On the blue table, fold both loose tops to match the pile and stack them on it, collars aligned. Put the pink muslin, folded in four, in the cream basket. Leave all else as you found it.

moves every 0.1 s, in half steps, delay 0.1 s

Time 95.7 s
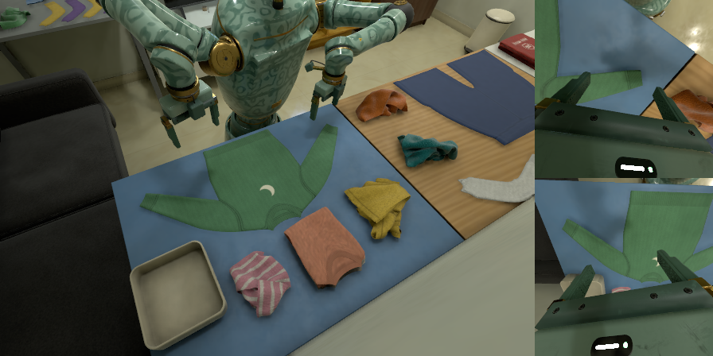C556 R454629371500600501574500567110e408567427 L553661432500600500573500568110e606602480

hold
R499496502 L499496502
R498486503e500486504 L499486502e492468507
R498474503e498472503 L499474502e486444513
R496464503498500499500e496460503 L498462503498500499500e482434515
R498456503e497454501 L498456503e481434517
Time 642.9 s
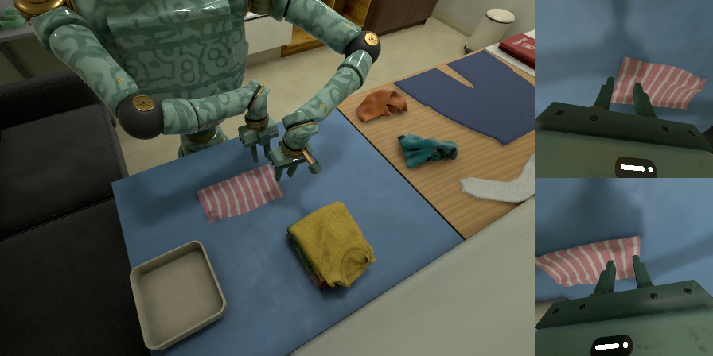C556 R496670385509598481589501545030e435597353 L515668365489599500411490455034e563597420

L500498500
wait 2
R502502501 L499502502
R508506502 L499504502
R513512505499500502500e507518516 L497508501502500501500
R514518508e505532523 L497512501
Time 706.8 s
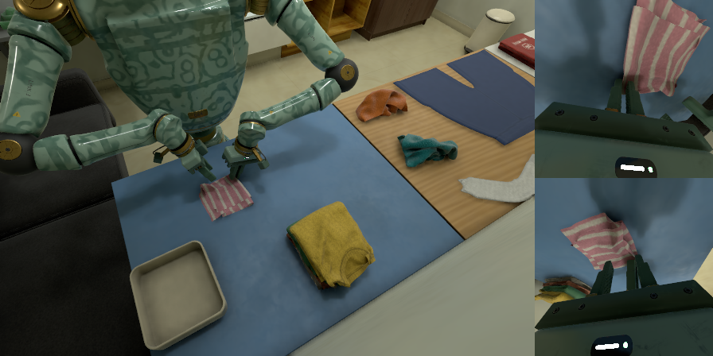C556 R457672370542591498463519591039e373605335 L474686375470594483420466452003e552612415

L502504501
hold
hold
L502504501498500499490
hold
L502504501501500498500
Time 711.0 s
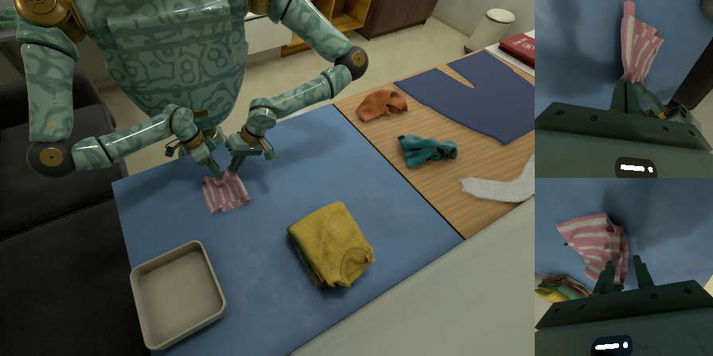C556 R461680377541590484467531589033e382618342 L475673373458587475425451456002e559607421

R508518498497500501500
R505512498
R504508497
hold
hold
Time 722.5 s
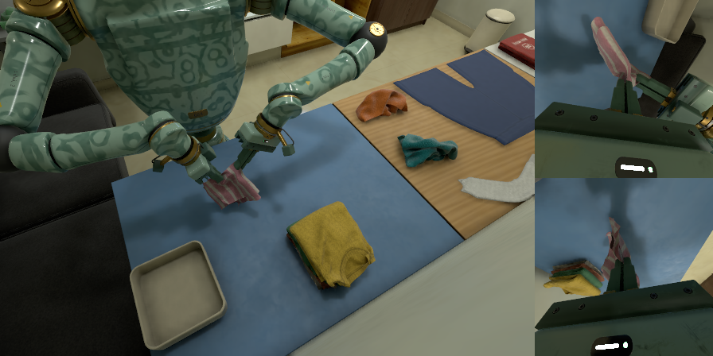C556 R468653353544589513459507591002e372600333 L482647357447579469432438460002e565591419

R502506501505500487500
R501504498502500492500
hold
hold
hold
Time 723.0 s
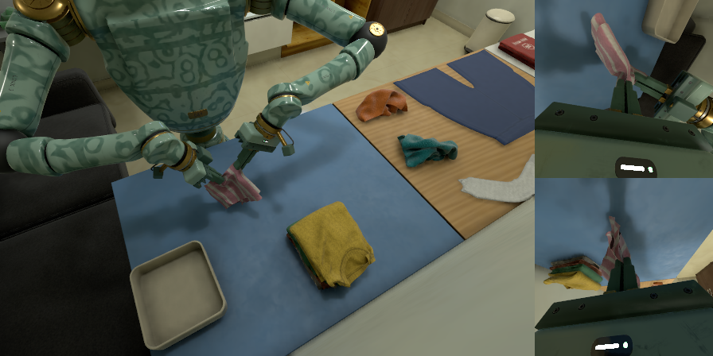C556 R469654353551585515460508591002e369603334 L482647357447579469432438460002e565591419

hold
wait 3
R498500503498502499510
R497500505497502496521
R497500505494504494500
R498500508490508492504
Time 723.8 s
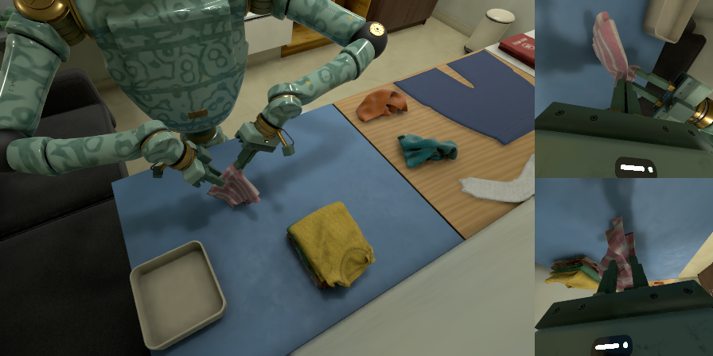C556 R468654354553584512461511592023e368604335 L482647357447579469432438460002e565590419

R501500507487510490500
R501500507485512490505
R502498505485512490500
R502498505485512490500
R503498504487510490500
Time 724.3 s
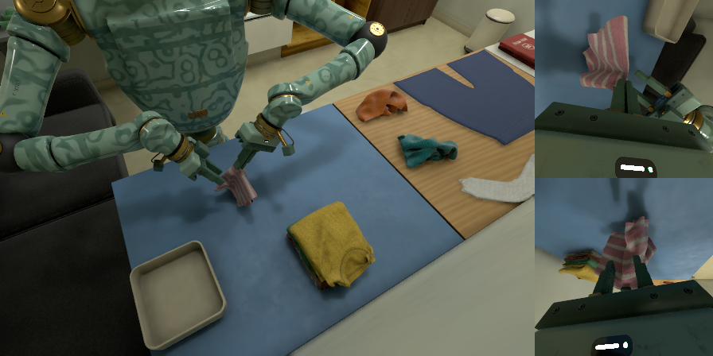C556 R468654355561579496473526593032e365610339 L482647357447579469432438460002e565590419

R503498502489510491504
R503498502490506494500
R502498501493504496500
hold
hold
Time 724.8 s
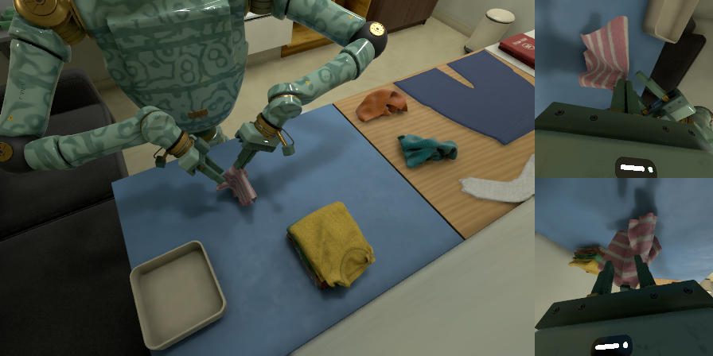C556 R469654355564576487479533592036e365613341 L482647357447579469432438460002e565590419

hold
hold
hold
hold
hold
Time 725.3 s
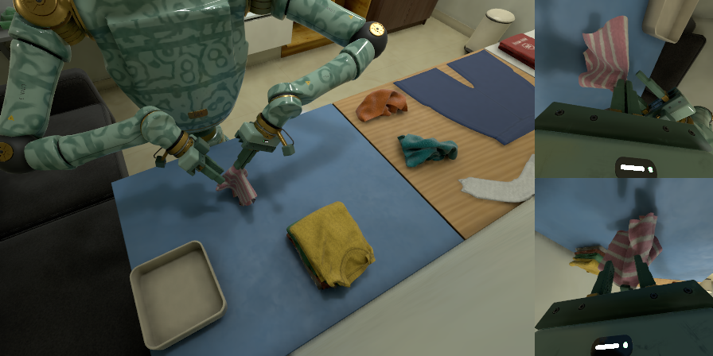C556 R469654355564576487479533592036e365613341 L482647357447579469432438460002e565590419

hold
hold
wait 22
R497498501 L500498500500498500500
R496496500503500499503 L500496500500496500500
R492492498 L503492499500494500500
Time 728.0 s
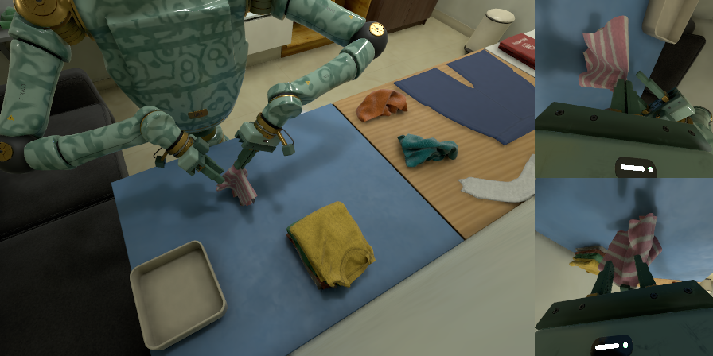C556 R469653355564576488479533592039e364613341 L482646357447579468433438459002e565590420

R489490496504500497503 L505488496500490500500
R484486496506498497500 L506486494500488500500
R482484495506498497504 L506484494500484500500
R481482494507500495500 L507482492500482500500
R481482494509500496504 L507482492500480500500
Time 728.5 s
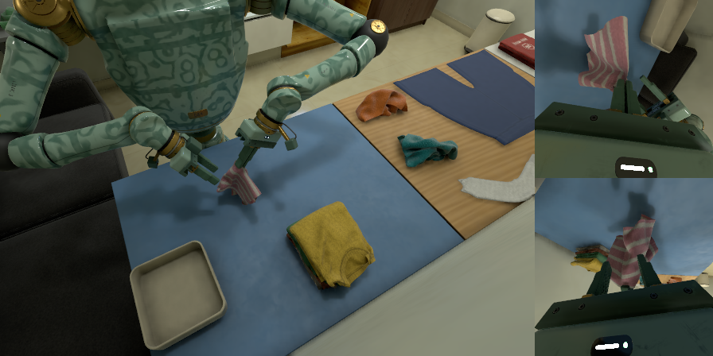C556 R465650354566574492480528594046e358609341 L483643355452579462438439451002e566589420

R485486494509498496500 L507486492500478500500
R489490496509498496500 L507492492500478500500
R493494496509498496500 L506494494500480500500
R496494495506500497504 L506496494500480500500
R498494495506500497500 L506496494500478500500
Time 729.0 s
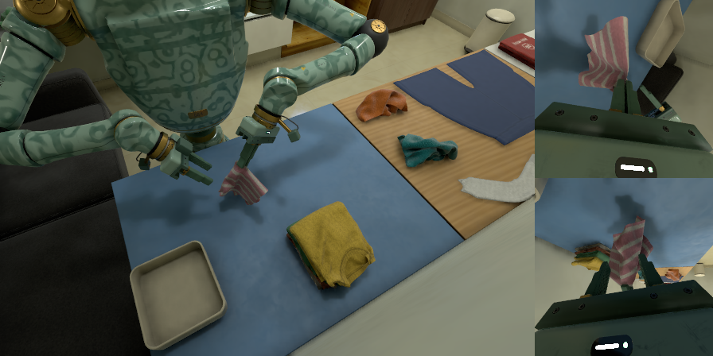C556 R462647352569572498480522595054e352606341 L485640353460579453449439440002e565590420

R499496493506498497500 L505498496500480500500
R500496491506498497500 L503498495500480500500
R499498493506498497504 L504498493500478500500
R499498493506498497500 L503498495500478500500
R502496492506498497500 L505498496500480500500
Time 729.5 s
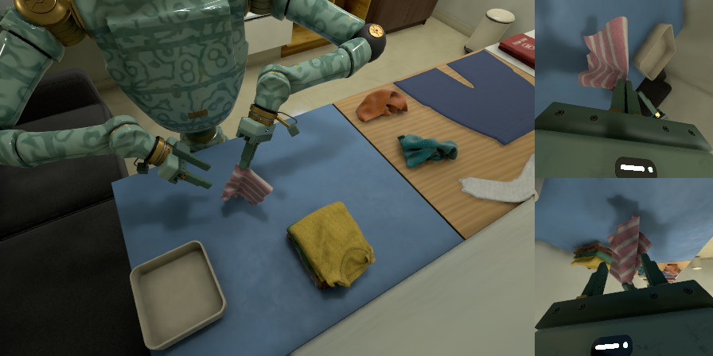C556 R462647350571570504479516596058e351604341 L486640351470579446462438431002e564592419

R504496493505498496500 L503498495500480500500
R505498491504498497504 L503498495500478500500
R505498491506498497500 L503498495500478500500
R505496491506498497500 L503500495500480500500
R507498492506498497500 L505500496501480498500
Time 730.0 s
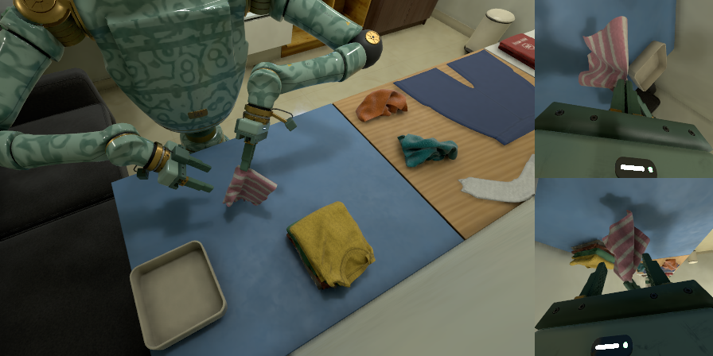C556 R463646348573568509477512597062e351602340 L487640350480579442476438425002e562594415

R506498494506498497504 L505498496501480498500
R506498494506498497500 L503498495500478500500
R507498495504498497500 L503500495500478500500
R507500495504498497500 L505500496500480500500
R507500495505498496500 L505500496500480500500
